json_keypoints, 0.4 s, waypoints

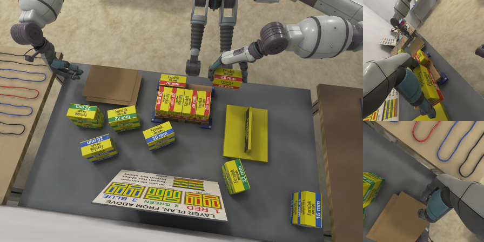R 481 -656 91, 4 82 -57, -3 -57 -82, 26, tips 21 35 153, 30 81 154, 6 81 154. L 507 34 173, 25 -2 -97, 11 99 1, 119, tips 21 16 151, 30 -133 152, 6 -124 155. Camera 1075 -135 1037, -38 -2 -93, -6 100 1
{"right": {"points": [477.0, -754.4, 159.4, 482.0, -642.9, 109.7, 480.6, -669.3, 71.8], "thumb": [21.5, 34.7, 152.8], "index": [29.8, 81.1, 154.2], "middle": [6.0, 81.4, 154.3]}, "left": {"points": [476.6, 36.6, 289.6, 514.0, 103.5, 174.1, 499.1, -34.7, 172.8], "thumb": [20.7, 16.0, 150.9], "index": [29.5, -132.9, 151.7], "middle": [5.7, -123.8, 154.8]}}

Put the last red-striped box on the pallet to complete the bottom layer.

{"right": {"points": [476.8, -754.5, 159.3, 481.8, -643.0, 109.5, 480.4, -669.2, 72.0], "thumb": [21.1, 34.7, 152.9], "index": [29.8, 81.4, 154.3], "middle": [6.0, 81.7, 154.3]}, "left": {"points": [462.0, -33.5, 252.1, 497.0, 28.5, 136.0, 487.8, -100.0, 136.1], "thumb": [21.5, -17.6, 157.0], "index": [28.8, -110.7, 157.3], "middle": [5.6, -113.7, 155.4]}}
